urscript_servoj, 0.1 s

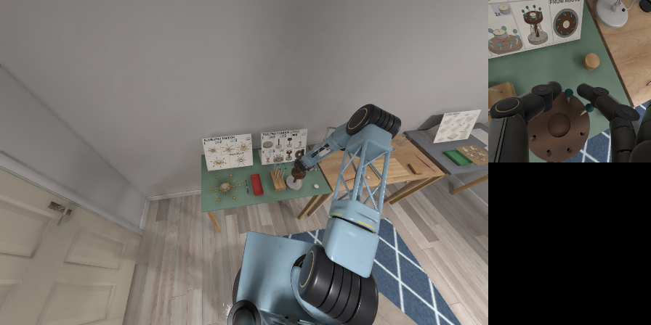R joints 18 70 18 101 30 -35 42, 836 -86 1001, 60 -19 -78, -8 -98 18, 21, tips 0 -24 176, 30 123 159, 0 21 178, -30 124 157. Torso joints 863. Base. Camera 13 217 2012, 60 11 -79, 18 -98 0
servoj([0.3085, 1.2147, 0.3080, 1.7659, 0.5263, -0.6024, 0.7305])
rq_move(220)
set_thumb([0.000, -0.024, 0.176])
set_index([0.030, 0.123, 0.159])
set_middle([0.000, 0.021, 0.178])
set_ring([-0.030, 0.124, 0.157])
set_torso([0.863])
set_base([0.000, 0.000, 0.0000])

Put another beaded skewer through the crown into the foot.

servoj([0.3111, 1.1854, 0.3303, 1.7965, 0.5201, -0.6224, 0.7481])
rq_move(215)
set_thumb([0.000, -0.026, 0.176])
set_index([0.030, 0.125, 0.156])
set_middle([0.000, 0.023, 0.178])
set_ring([-0.030, 0.125, 0.157])
set_base([0.000, 0.000, -0.0004])
